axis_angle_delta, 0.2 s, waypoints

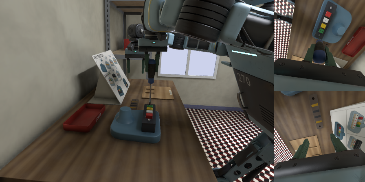R 574 -257 183, -1 0 -100, 100 0 -1, 66. L 488 -44 237, -1 0 -100, 99 16 -1, 29. Base. Camera 487 644 364, 8 -95 -31, -100 -9 2

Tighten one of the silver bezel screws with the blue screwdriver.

right position: 0.0 0.0 0.0
left position: 0.2 0.1 -0.2; rotation: 0.00 0.00 -1.00 29.5; gripper: 0.0
base: 0.0 0.0 0.0
